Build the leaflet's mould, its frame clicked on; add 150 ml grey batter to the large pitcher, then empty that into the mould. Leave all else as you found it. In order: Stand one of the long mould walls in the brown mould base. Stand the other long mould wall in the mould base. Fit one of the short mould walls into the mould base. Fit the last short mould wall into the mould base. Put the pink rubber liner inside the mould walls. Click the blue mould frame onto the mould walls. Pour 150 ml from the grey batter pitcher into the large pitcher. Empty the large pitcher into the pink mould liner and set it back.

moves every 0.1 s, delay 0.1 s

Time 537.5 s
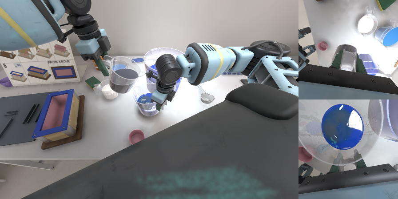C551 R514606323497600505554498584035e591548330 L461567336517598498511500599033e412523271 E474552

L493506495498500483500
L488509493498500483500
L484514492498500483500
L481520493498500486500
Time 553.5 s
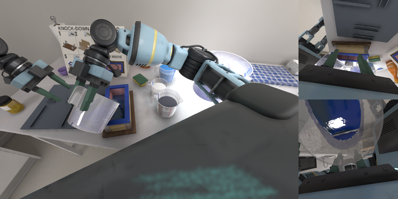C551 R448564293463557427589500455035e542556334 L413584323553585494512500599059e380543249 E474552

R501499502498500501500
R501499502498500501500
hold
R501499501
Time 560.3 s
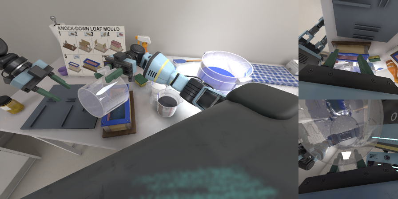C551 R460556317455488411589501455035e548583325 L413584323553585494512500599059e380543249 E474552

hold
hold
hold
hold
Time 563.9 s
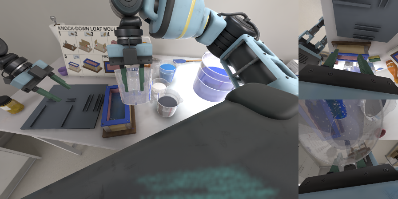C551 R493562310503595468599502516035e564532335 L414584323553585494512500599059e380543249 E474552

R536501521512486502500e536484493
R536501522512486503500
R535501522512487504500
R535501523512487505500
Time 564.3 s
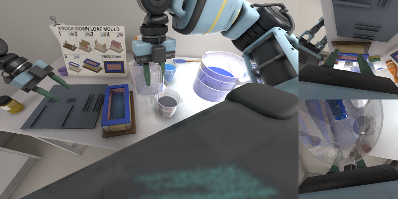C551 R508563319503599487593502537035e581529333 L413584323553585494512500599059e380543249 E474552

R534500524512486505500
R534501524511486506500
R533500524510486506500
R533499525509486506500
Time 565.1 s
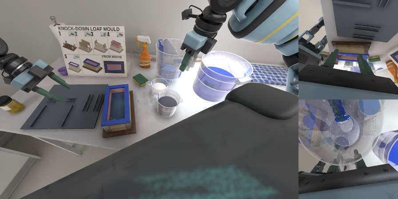C551 R539561341485598510566503575035e615537315 L413584323553585494512500599059e380543249 E474552

R542490526501481501500
R542491525500481501500
R543491525500481500500
R543492525501481500500
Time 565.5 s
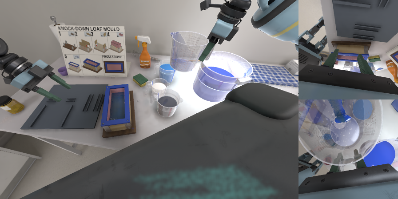C551 R558557353481598505542503590035e622538308 L413584323553585494512500599059e380543249 E474552

R542493524501480500500
R541495523501480500500e504497496
R540498523501481501500
R540499523501481501500
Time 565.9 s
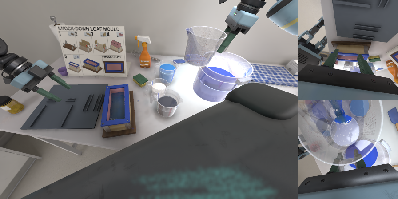C551 R576555363479598501514502599035e624538306 L414584322553585494512500599059e380543249 E474552

R540499521500481500500
R539500521500481500500
R537500520501481500500
R536500519501481500500
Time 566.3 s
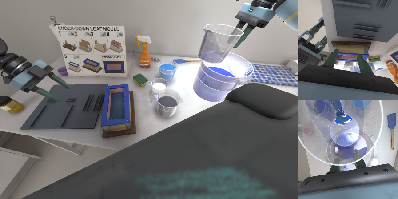C551 R594555372479598495486502599035e621536309 L414584322553585494512500599059e380543249 E474552

R537499517501481501500
R537498516501481501500
R533499513501483500500
R527499510501485499500
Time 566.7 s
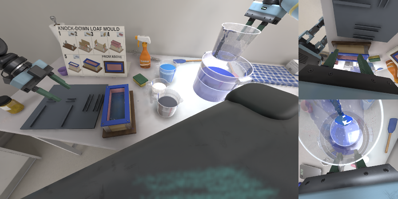C551 R610555379480597490459501591035e616528313 L413584322553585494512500599059e380543249 E474552

R520499507501489499500
R514498505501493500500
R507499502500496500500
hold
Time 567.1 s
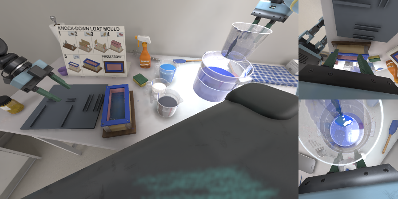C551 R617554381482598489449500586035e611524316 L414584322553585494512500599059e380543249 E474552

hold
hold
hold
hold
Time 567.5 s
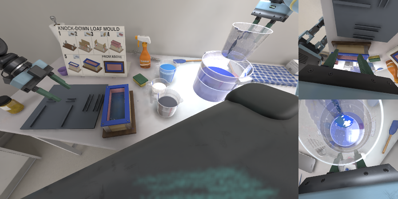C551 R617554381482598489448501586035e611524316 L414584322553585494512500599059e380543249 E474552

L500495500
L500488500
L500477500
L500468500
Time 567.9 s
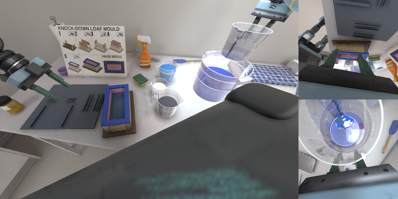C551 R617554381482598489448501586035e611524316 L414579323553585494512500599059e380541249 E474552

L500461500
L501460499
L501461499e506478503
L500465500
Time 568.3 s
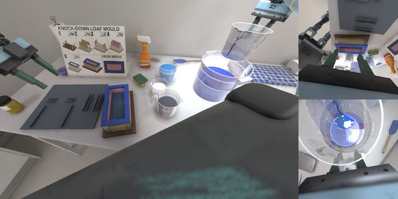C551 R617555382482598489448501586035e611524316 L414562323553585494512500599059e382532250 E474552

L500473500
L500485500
L500493500
hold
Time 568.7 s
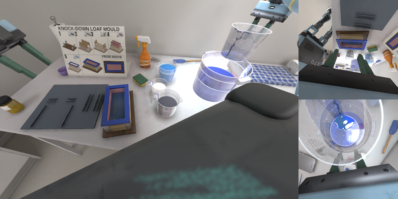C551 R616555382482598489448501586035e611524316 L413554323553585494511500599059e384528252 E474552

hold
hold
B500499500
B498496498
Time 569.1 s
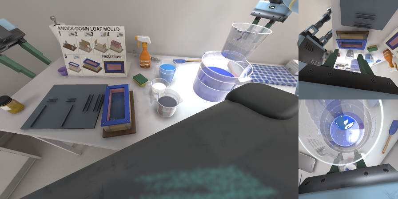C551 R616555382482598489448501586035e611524316 L414554323553585494512500599059e384528252 E474552

B496492495
B494487492
B492481490
B489477487
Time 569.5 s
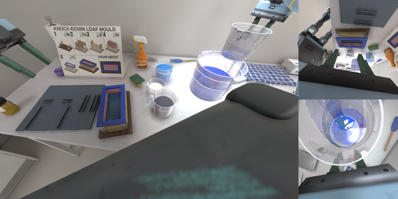C551 R617554382482598489448501586035e611524316 L414554323553585494512500599059e385528252 E474552

B488474485
B486471483
B485468482
B484465481
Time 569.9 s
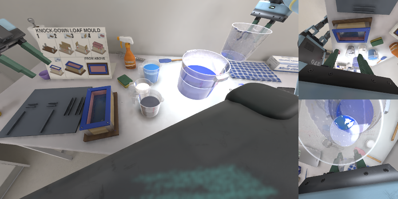C551 R617555382482598489448501586035e611524316 L414554323553585494512500599059e384528252 E474552

B484464480
B483464479
B483464479
B483465480
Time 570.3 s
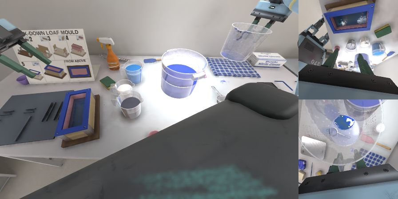C551 R616555382482598489448501586035e611524316 L414554323553585494512500599059e384528252 E474552

B484466481
B485468482
B486470483
B488474485
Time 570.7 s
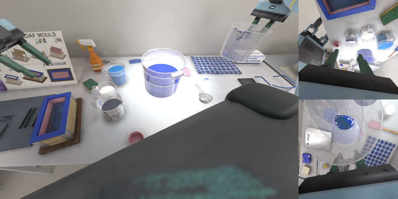C551 R616555382482598489448500586035e610524316 L413554323553585494512500599059e384528251 E474552

B490478487
B492482490
B494486492
B496491495
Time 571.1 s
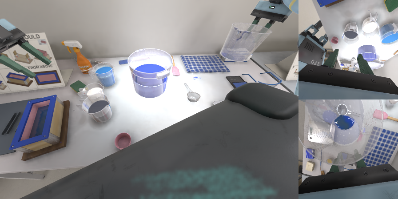C551 R616555382482598489448500586035e610524316 L413554323553585494512500599059e384528252 E474552

B498496498
hold
hold
hold
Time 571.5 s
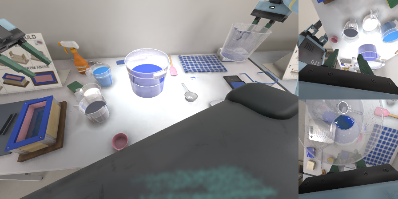C551 R616555382482598489448501586035e611524316 L414554323553585494512500599059e384528252 E474552

hold
hold
hold
hold
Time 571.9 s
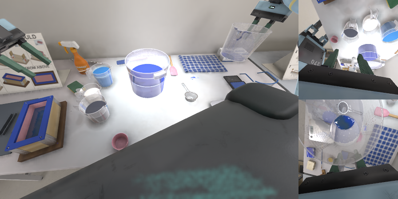C551 R616555382482598489448501586035e611524316 L413554323553585494512500599059e384528252 E474552

R499505500
R499513500501500500500
R500523501
R499531501501500499500
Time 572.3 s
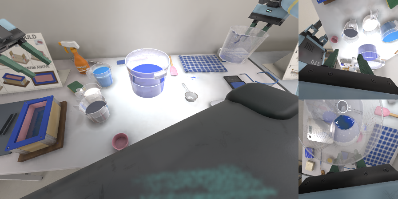C551 R616560382483598489448500586035e614528315 L413554323553585494512500599059e384528252 E474552

R498539502501500499500
R498545502502500499500
R498549501502500499500
R498549501
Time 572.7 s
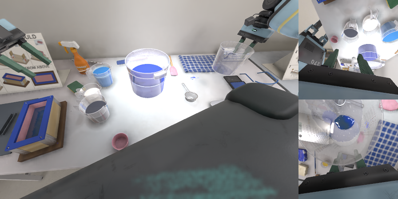C551 R615580383485598492448499586035e619536311 L414554323553585494512500599059e384528252 E474552

R497549501501499499500
R497548501e502509498
R498543500e500507500
R498536500e498507502
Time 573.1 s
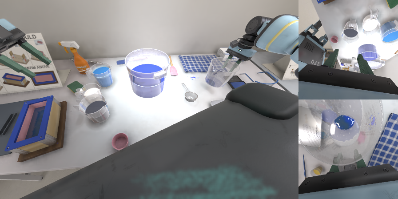C551 R614601383486599492448499585035e620541310 L413554323553585494512500599059e384528252 E474552

R499528500
R499519500
R500511500
R500504500500500500519
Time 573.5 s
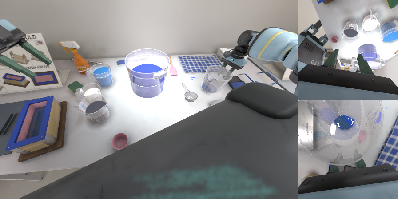C551 R613610383486599492448499585035e619543312 L413554323553585494511500599059e384529252 E474552

R500501500
hold
hold
hold
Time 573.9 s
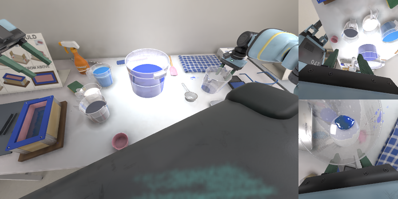C551 R613611383486599492448499585054e619543312 L413554323553585494512500599059e384529252 E474552

hold
R501495500
R502489501
R503482501
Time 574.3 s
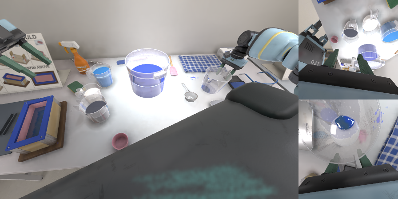C551 R614609383486599492448499585054e619543312 L413554323553585494512500599059e384529252 E474552

R503475502500500500509
R504466503
R504461503500500500514
R504461502
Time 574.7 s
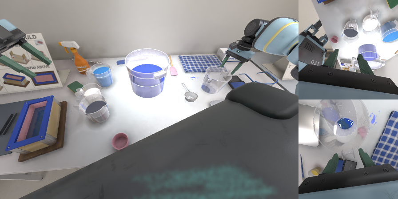C551 R616595385486599493448499585073e619540312 L413554323553585494512500599059e384529252 E474552

R503464502500500500507
R502472501
R501481501
R501490501
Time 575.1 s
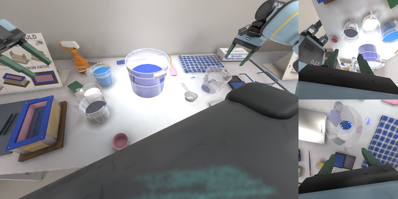C551 R617582385486599493448499585080e617536313 L413554323553585494512500599059e384529252 E474552

hold
R500500500
hold
hold
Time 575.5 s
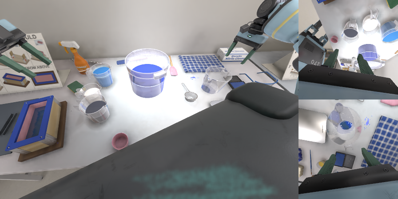C551 R617581385486599493448499585080e617536313 L413554323553585494512500599059e384529252 E474552

hold
hold
hold
hold
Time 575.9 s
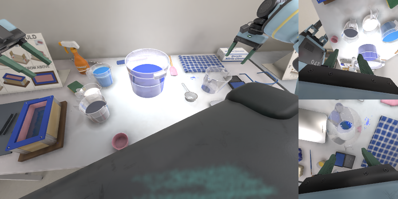C551 R617581385486599493448499585080e617536313 L413554323553585494512500599059e384529252 E474552

hold
hold
hold
hold
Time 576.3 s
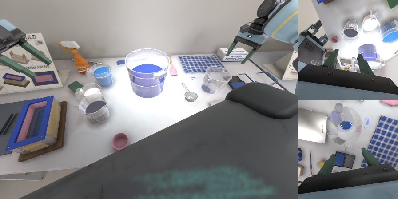C551 R617581385486599493448499585080e617536313 L413554323553585494512500599059e384529252 E474552

hold
hold
hold
hold
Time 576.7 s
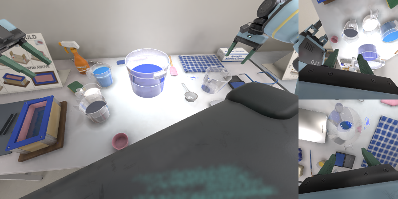C551 R617581385486599493448499585080e617536313 L413554323553585494512500599059e384529252 E474552

done
